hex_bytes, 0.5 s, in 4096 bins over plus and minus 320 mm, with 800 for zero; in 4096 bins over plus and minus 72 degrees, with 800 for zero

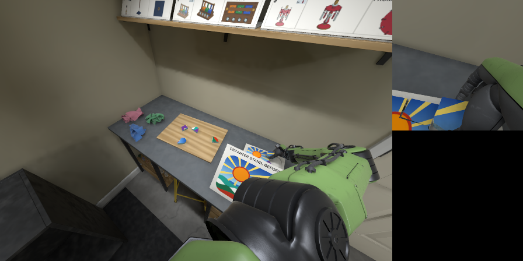R 491 719 479, -26 94 20, 68 3 73, 31, tips 15 15 124, 15 76 125, 6 45 63, -11 44 55. Base. Head -40 45. Camera 771, 0 72 70, 100 1 0

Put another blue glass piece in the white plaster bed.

7E77FF8237F37FD7E7D6C800800800800800800800800800800800800800800800800800
